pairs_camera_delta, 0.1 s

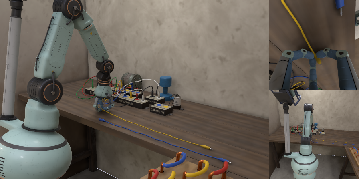R -172 114 1662, -8 94 32, -99 -12 9, 6, tips 0 -9 130, 12 8 131, -9 1 130. Base. Camera 560, -1 -96 -26

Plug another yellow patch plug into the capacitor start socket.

position x=+0 y=-10 z=-3 rotation rx=+0.0 ry=-0.1 rz=+0.0 grip=-6 thumb thumb_x=+0 thumb_y=+5 thumb_z=-3 index index_x=-13 index_y=-8 index_z=-8 middle middle_x=+10 middle_y=-1 middle_z=-7
